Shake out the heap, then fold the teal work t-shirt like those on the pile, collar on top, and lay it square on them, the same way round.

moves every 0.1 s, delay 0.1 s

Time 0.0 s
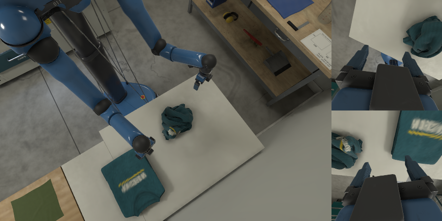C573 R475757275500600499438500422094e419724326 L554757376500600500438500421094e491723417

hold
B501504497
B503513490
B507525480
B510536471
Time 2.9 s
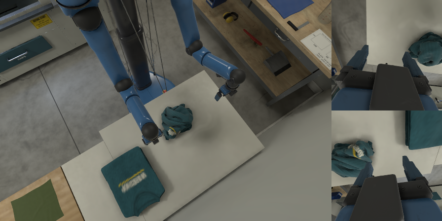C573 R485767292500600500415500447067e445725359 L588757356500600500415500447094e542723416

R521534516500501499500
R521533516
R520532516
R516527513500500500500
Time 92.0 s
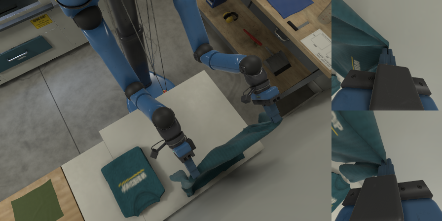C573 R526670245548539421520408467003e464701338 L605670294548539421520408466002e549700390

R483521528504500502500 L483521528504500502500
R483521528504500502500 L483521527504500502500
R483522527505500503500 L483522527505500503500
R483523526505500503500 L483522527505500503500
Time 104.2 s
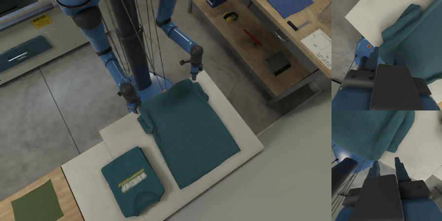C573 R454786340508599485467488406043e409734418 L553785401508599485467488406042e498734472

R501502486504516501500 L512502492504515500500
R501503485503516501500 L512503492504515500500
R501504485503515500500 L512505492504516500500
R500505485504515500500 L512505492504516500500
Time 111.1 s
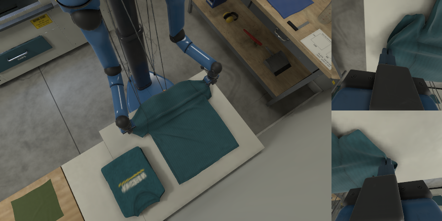C573 R441807312500600500414501448003e423737389 L578807396500600501415500448003e519737449

hold
hold
L498493499499500501500
L495485497498500503500
L492477495497500505500
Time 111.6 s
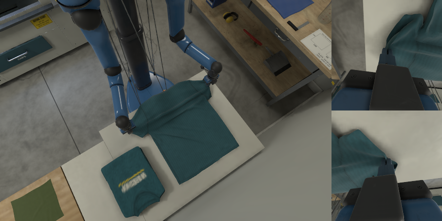C573 R441807312500600500414500448003e423737389 L577803396498600499415498448003e518737449

L489472494496500506500
L486471493496500506500
L485472491497500506500
L484473490499500503500
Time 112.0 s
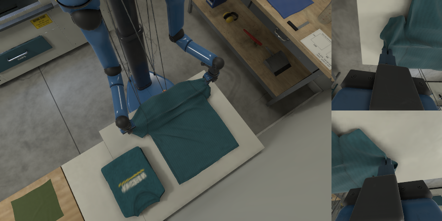C573 R441807312500600500414500448003e423737389 L571791392490599493415488448003e518737450

L483474490
L481476489501500499500
L481477488501500498500
L479480487501501498500
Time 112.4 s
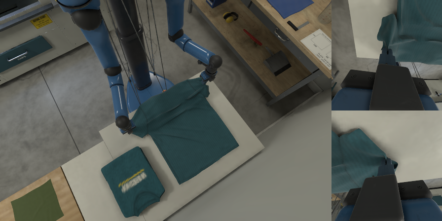C573 R441807312500600500414500448003e423737389 L564781388491599494415489448003e517737450

L477483486502500499500
L476487485502500497500
L476489485503500495500
L475491485503500495500
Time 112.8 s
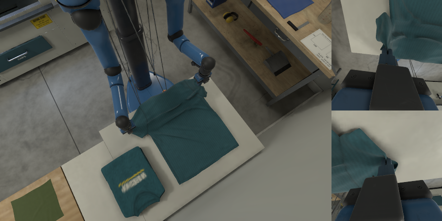C573 R441807312500600500414500448003e423737389 L553773381497600498415497448003e516737449

L474492484503500496500
L473495484503500495500
L474498484503500495500
L474502485503500495500
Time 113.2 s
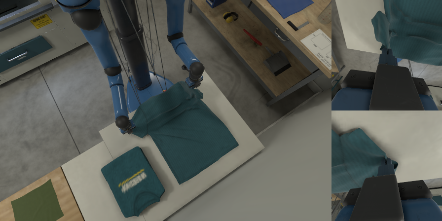C573 R441807312500600500414500448003e423737389 L541771374506600503415506448003e516736445

L474506485503500495500
L475509485503500495500
L476511485503500495500
L476514486503500495500
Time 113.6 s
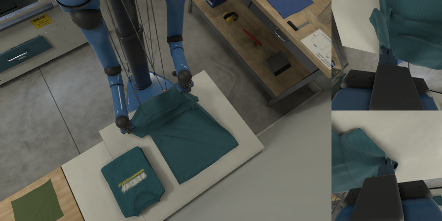C573 R441807312500600500414500448003e423737389 L530775367514599508416516449003e514736440

L477515486503500495500
L478517487503500495500
L479519487503500495500
L481521488503500496500
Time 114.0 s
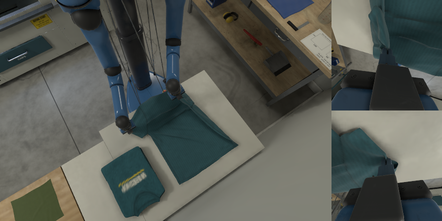C573 R441807312500600500414500448003e423737389 L520783361522597513418526450003e512734433

L482522489503500496500
L483524490502501496500
L484525491502501496500
L486526491502500496500
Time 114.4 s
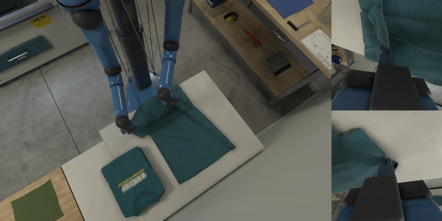C573 R441807312500600500414500448003e423737389 L513793357528595517419533451003e509733427

L487525491501500497500
L489521494501500498500
L492515496
L496508498
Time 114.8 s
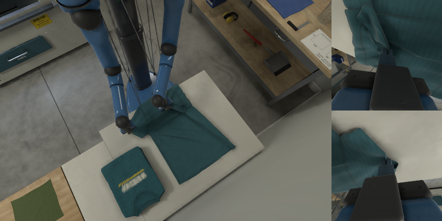C573 R441807312500600500414500448003e423737389 L508803354532593520421538452003e506729419

L499502500
hold
hold
hold
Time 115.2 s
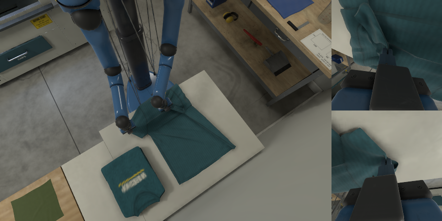C573 R441807312500600500414500448003e423737389 L507804354532593519421537452003e505729418

L501496501
L501492501
L502489502
L504487503500500501500
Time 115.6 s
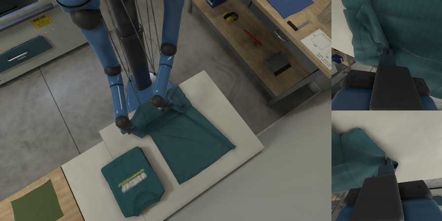C573 R441807312500600500414500448003e423737389 L508801354532593519421537452003e506730419

L506487505499500501500
L508488506499500501500
L510493507
L511500507500500501500
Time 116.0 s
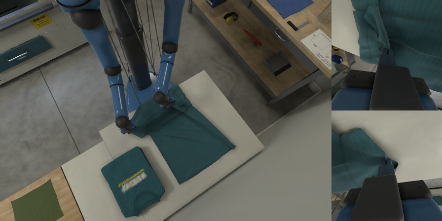C573 R441807312500600500414500448003e423737389 L511796356530594518420535451003e507731423

L509506506
L506511504
L502514501
L498514499
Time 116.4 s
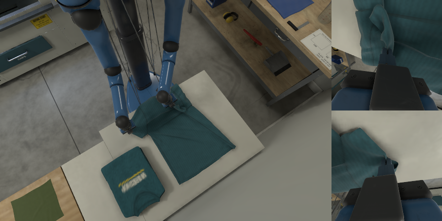C573 R441807312500600500414500448003e423737389 L514800358529594518420534451003e509732426

L497511498
L497508498
hold
hold
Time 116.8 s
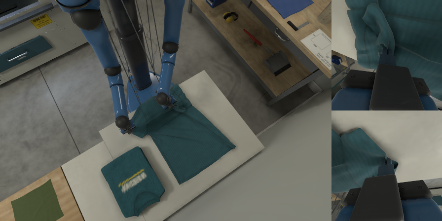C573 R441807312500600500414500448003e423737389 L513805357529594518420534451003e508732424

hold
hold
hold
L502493501499500501500
L504486502
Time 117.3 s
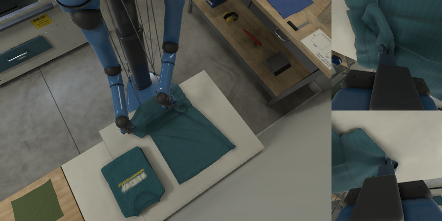C573 R441807312500600500414500448003e423737389 L513803357529594517419533451003e508732425

L507479504499500502500
L510474506498500503500
L513472507498500504500
L514473509498500504500
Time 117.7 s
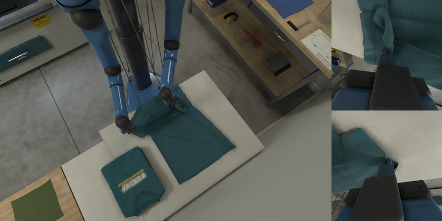C573 R441807312500600500414500448003e423737389 L517792360524596514418528451003e511734431

L516474510498499504500
L517476510498500504500
L518478511498500504500
L519479511498500504500
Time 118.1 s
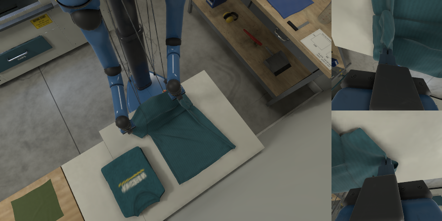C573 R441807312500600500414500448003e423737389 L524783363518598511416521450003e513735436

L521480512497500505500
L522482514497500505500
L523486515498500504500
L524489515498500504500
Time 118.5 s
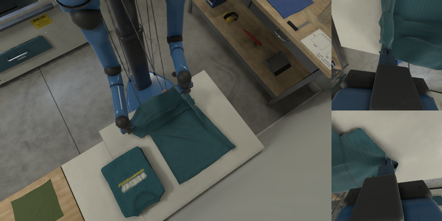C573 R441807312500600500414500448003e423737389 L535774370510599506415512449003e515736442

L525493516497500504500
L527497516498500504500
L527499516498500504500
L523499514498500503500
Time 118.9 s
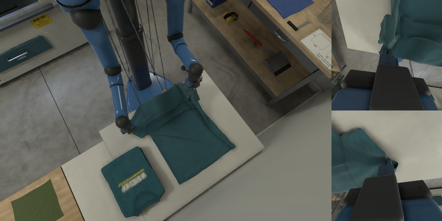C573 R441807312501600500414500448003e423737389 L545772376504600503414505449003e516736446

L508500505
L492502495501500498500
L481504488502500496500
L475505485503500495500
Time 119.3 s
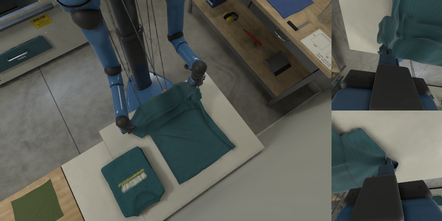C573 R441807312500600500414500448003e423737389 L545773376505600503415506448003e516737447

L474508485503500495500
L475512486503500495500
L477515487503500495500
L478517488503500495500
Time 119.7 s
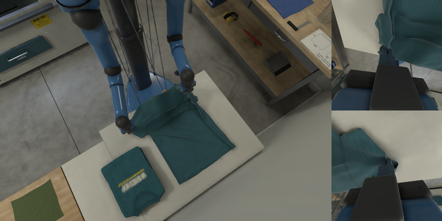C573 R441807312500600500414500448003e423737389 L535777371513599508415515449003e515736444

L478518488502500496500
L478518488502500496500
L479520488502500497500
L480522489502500497500
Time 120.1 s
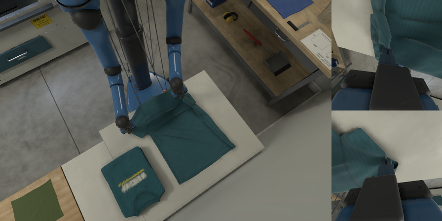C573 R441807312500600500414500448003e423737389 L525785365520597512417523450003e513736439

L482523490501500498500
L483523491501500498500
L483524491
L485525491
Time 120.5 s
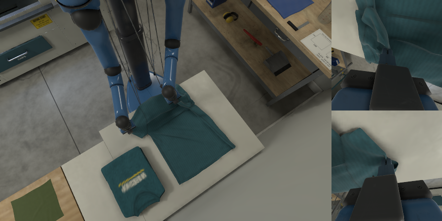C573 R441807312500600500414500448003e423737389 L517796361524596514418528450003e511734432

L488521493500500500500
L492515495
L496507498
L499502500
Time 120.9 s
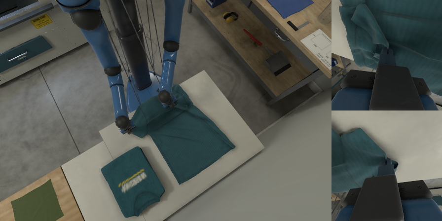C573 R441807312500600500414500448003e423737389 L513805358524596515418528450003e509733427

hold
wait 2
L500499500500500500533
hold
hold
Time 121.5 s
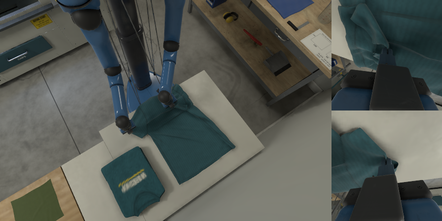C573 R441807312500600500414500448003e423737389 L513804358524596514418528450003e509733427

hold
hold
hold
L500500500
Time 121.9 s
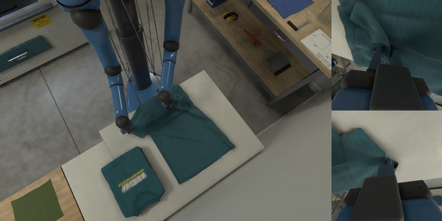C573 R441807312500600500414500448003e423737389 L513804358524596514418528450036e509733427

hold
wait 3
L495498498
L490495495
L488488492499500501500
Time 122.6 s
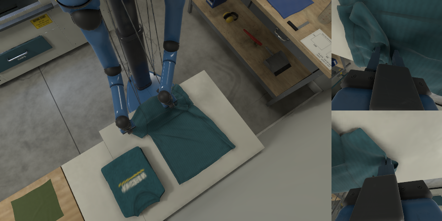C573 R441807312500600500414500448003e423737389 L511804357524596514418528450036e509732426

L488482491498500503500
L491478493497500504500
L496476496497500504500
L502476498497500504500
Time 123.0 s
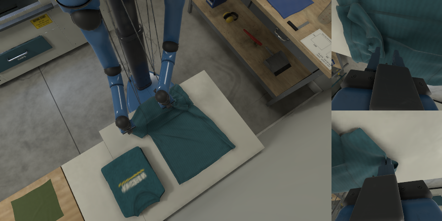C573 R440807312500600500414500448003e423737389 L507797354520597511417523449036e508732426

L508476500496500503500
L513479501496501502500
L516482502497501501500
L514486502498500500500
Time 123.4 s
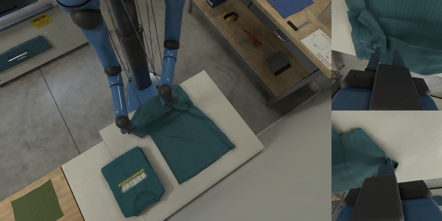C573 R441807312500600500414500448003e423737389 L511786354515599505415515449036e511734430

L510491502498500500500
L505496502
L502499501
hold
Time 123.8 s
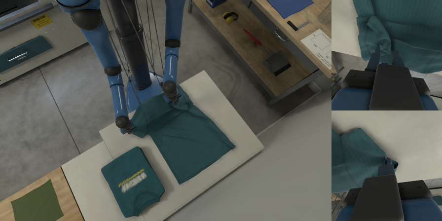C573 R441807312500600500414500448003e423737389 L515782354515599502415514449036e511734432

hold
R501497500 L507498500499500500500
R502493501501500499500 L516496501498500500500
R503489502501500498500 L526495502496500500500
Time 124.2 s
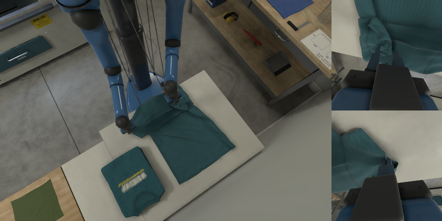C573 R441806312501600501414501448003e423737389 L518781354515599501415513449036e512734433

R504486503502500497500 L532495503495500500500
R505485504502500497500 L535494503495500500500
R506484503502500496500 L535493502495501500500
R507484504503500496500 L535494502494501500500
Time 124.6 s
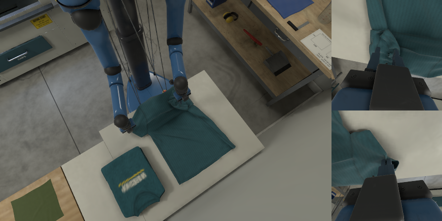C573 R443799313506600503415507449003e423737390 L533779356514599493415509448036e515735437

R508483505503500496500 L535494501494500500500
R510482506502499497500 L535494500493500500500
R512480508502499497500 L535495500493500500500
R514477509501500499500 L533496499493500499500
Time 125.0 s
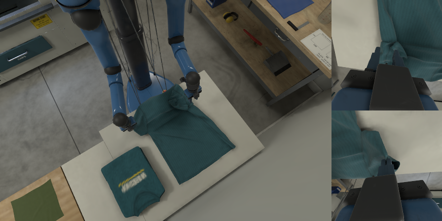C573 R447792315510599506415512448003e423737390 L547777356513598484415503448036e517736440

R517475511500500501500 L531497497493500499500
R520475513499500502500 L528499496494500498500
R522476513 L526499495495500497500
R523478514499500501500 L524500496496500497500
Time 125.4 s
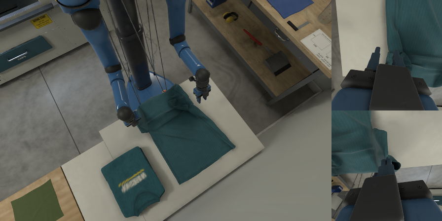C573 R456780321509599505415510448003e424737392 L562776354515595474415500448036e519736440

R524480515499500502500 L523500496496500497500
R525483516498500503500 L521500496496500497500
R527485516498500504500 L519499495496500497500
R527487516498500505500 L516499495496500497500
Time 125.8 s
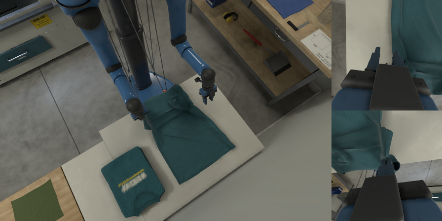C573 R466773327505600502415505448003e424737392 L570776352519593469415500448036e521735439

R528490516497500504500 L513499495496500498500
R523496514497500503500 L510500495496500498500
R512499507 L507500495497500498500
L503500497
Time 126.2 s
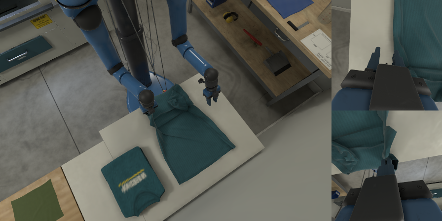C573 R477769334499600498415498448003e427737391 L576776350522591464414500448036e522735439

hold
hold
hold
hold
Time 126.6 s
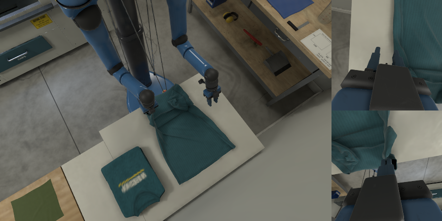C573 R477769333499600498414498448003e427737391 L576776349522590463414500448036e522735438

hold
L500500501
hold
hold
R505500504498500500500
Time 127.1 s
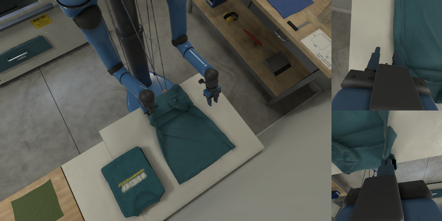C573 R477769334499600498414498448003e427737391 L576776349522590463414500448036e522735439

R511501509497500500500
R518503513495499499500
R523504516494499499500
R524506517495500501500
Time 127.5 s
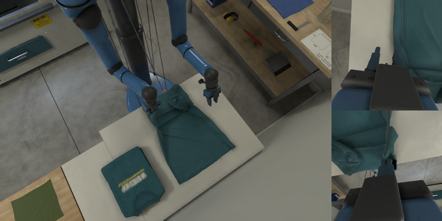C573 R483770338500600492415495448003e426737393 L576776349522590463414500448036e522735439

R523509516496500502500
R523512514497500502500
R523514513498500503500
R522515513498500503500
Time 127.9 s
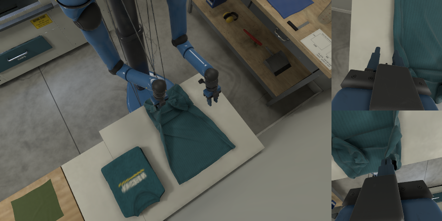C573 R493775345496599486415489448003e430736392 L576776349522590463414500448036e522735439

R521515513498500503500
R520516513498500504500
R519518513499500504500
R519520513500500504500
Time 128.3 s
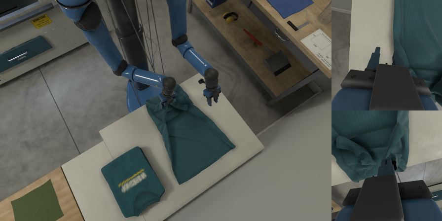C573 R503783350490598483416483449003e437735391 L576776349522590463415500448036e522735439

R518521512500500504500
R517521511500500504500
R517521511500500504500
R517521511501501504500
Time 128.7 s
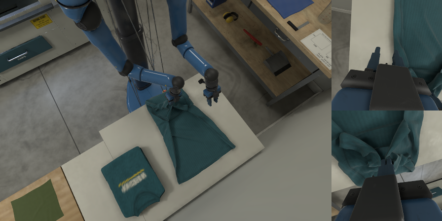C573 R510791355484597483417477449003e443734390 L576776349522590463415500448036e522735439

R516521511502501504500
R513517508502501503500
R509512505501500502500
R504506503
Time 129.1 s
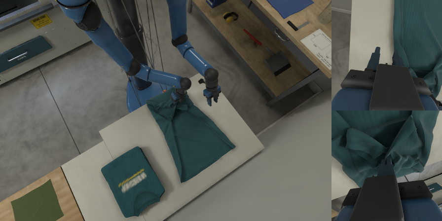C573 R517801359477596485418473450003e455730388 L576776349522590463415500448036e522735439

R501501501500500500500
hold
hold
hold
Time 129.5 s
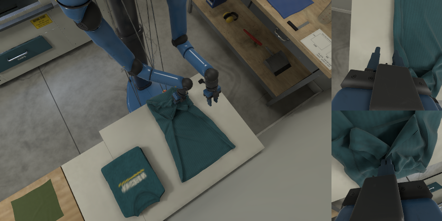C573 R518802360477596486418473450003e455730388 L576776349522590463414500448036e522735439

hold
R501499501
R502497502
R504494503
R507494504
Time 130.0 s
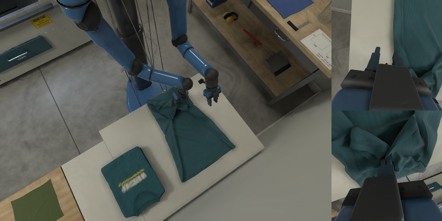C573 R518801360477596486418473450003e456730388 L576776349522590463414500448036e522735439

R508496505
R508498505
R508501505
R508503505
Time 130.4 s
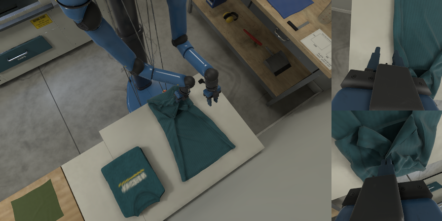C573 R522800362477596485418473450003e459728388 L576776349522590463414500448036e522735439

R506503504
R503502503
R502501502
hold
